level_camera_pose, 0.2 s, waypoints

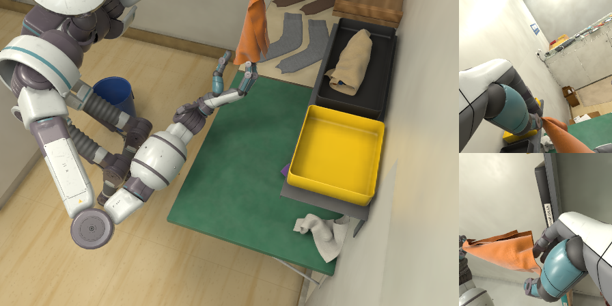R 14 798 886, 24 -71 66, 94 0 -34, 41, tips 21 28 153, 30 89 154, 6 89 154. L 72 524 881, -4 92 -38, 12 38 92, 0, tips 18 -46 154, 26 -63 155, 6 -56 152. Base. Camera 1918, -1 83 56, 100 1 0
R504700472524429566594500466041t500500500i500500500m500500500 L518631470496592462512538592000t500500500i500500500m500500500 B500500500

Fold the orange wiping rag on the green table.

R503698472524429566594500466039t500504500i500497500m500497499 Lt507470488i503520492m501504498
